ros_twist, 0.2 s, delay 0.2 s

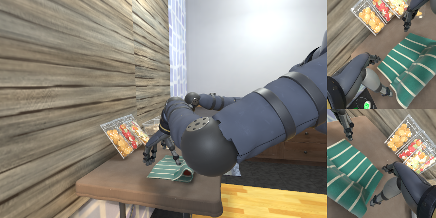R 609 -152 62, -14 -1 -99, 93 33 -14, 96, tips 15 -12 123, 21 105 124, 4 106 125, -12 106 122, -27 101 104. L 573 49 63, -15 -10 -98, -98 15 13, 96, tips 15 12 123, 21 -106 124, 4 -106 125, -13 -107 122, -28 -103 103. Camera 256 674 337, 45 -89 -12, -90 -44 -3

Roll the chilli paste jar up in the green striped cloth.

right_twist: {linear: {x: -0.125, y: -0.142, z: 0.025}, angular: {x: 0.08, y: -0.39, z: 0.08}}
right_gripper: {position: 0.096}
right_thumb: {thumb_x: 0.000, thumb_y: 0.000, thumb_z: 0.000}
right_index: {index_x: 0.000, index_y: 0.000, index_z: 0.000}
right_middle: {middle_x: 0.000, middle_y: 0.000, middle_z: 0.000}
right_ring: {ring_x: 0.000, ring_y: 0.000, ring_z: 0.000}
right_little: {little_x: 0.000, little_y: 0.000, little_z: 0.000}
left_twist: {linear: {x: -0.127, y: -0.129, z: 0.017}, angular: {x: 0.11, y: -0.64, z: 0.15}}
left_gripper: {position: 0.096}
left_thumb: {thumb_x: 0.000, thumb_y: 0.000, thumb_z: 0.000}
left_index: {index_x: 0.000, index_y: 0.000, index_z: 0.000}
left_middle: {middle_x: 0.000, middle_y: 0.000, middle_z: 0.000}
left_ring: {ring_x: 0.000, ring_y: 0.000, ring_z: 0.000}
left_little: {little_x: 0.000, little_y: 0.000, little_z: 0.000}
